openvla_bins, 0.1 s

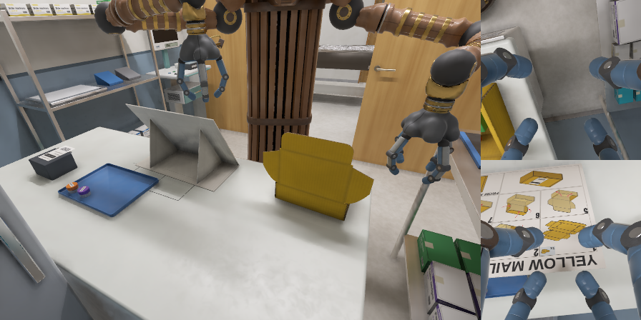R -120 -224 813, 5 86 51, 18 50 -85, 58, tips 0 -39 179, 39 0 179, 0 39 179, -39 1 179. L 514 23 716, 4 86 51, 99 -9 7, 89, tips 0 54 179, 55 0 179, 0 -54 179, -55 0 179. Base. Camera 549, -4 -86 -52

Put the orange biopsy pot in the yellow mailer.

105 131 125 128 129 128 76 128 128 128 128 128 128 128 128 128 128 128 128 128 128 128 128 128 128 116 128 128 128 128 128 128 128 128 128 128 128 128 128 128 128
